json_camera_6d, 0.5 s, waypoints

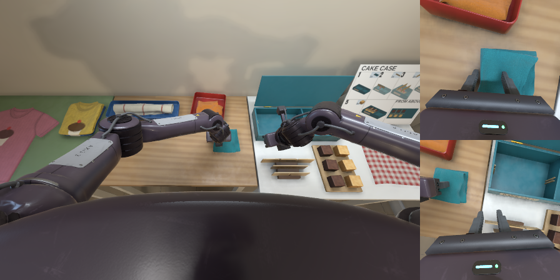R 252 1 673, 0 11 99, 97 -25 3, 30. L 41 -4 839, 1 12 99, 100 -4 -1, 53. Base. Head 0 62. Camera 756, 0 -47 -88
{"right": {"position": [0.252, 0.001, 0.673], "rotation": [-0.253, -0.962, 0.103, 0.967, -0.252, 0.027], "gripper": 0.030}, "left": {"position": [0.041, -0.004, 0.839], "rotation": [-0.039, -0.992, 0.117, 0.999, -0.041, -0.009], "gripper": 0.053}, "base": [0.000, 0.000, 0.000], "head": [0.000, 1.082]}

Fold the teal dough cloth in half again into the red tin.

{"right": {"position": [0.252, 0.001, 0.673], "rotation": [-0.253, -0.962, 0.103, 0.967, -0.252, 0.027], "gripper": 0.030}, "left": {"position": [0.040, 0.000, 0.841], "rotation": [-0.038, -0.992, 0.116, 0.999, -0.039, -0.002], "gripper": 0.028}, "base": [0.000, 0.000, 0.000], "head": [-0.001, 1.081]}
